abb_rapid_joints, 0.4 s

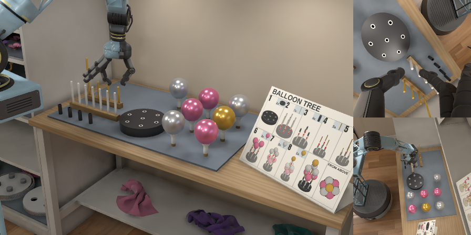R joints 18 46 35 108 -33 41 -109, 663 117 201, -8 6 -99, -81 57 10, 35, tips 0 -31 176, 30 124 158, 0 28 178, -30 124 158. Torso joints 610. Camera -535 -1323 910, 67 61 -43, 68 -74 0
MoveAbsJ [17.7,46.0,35.4,108.1,-32.5,41.0,-108.9], vmax, fine, tool0;
g_MoveTo 35.5;
Set_thumb [0.0,-30.8,175.9];
Set_index [30.3,123.8,157.9];
Set_middle [0.0,28.0,178.2];
Set_ring [-30.3,123.8,157.9];
Set_torso [610.3];

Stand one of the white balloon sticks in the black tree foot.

MoveAbsJ [16.2,48.4,35.7,106.8,-34.3,40.8,-111.1], vmax, fine, tool0;
g_MoveTo 35.4;
Set_thumb [0.0,-30.4,175.9];
Set_index [30.3,125.2,157.0];
Set_middle [0.0,28.1,178.0];
Set_ring [-30.3,125.2,157.0];
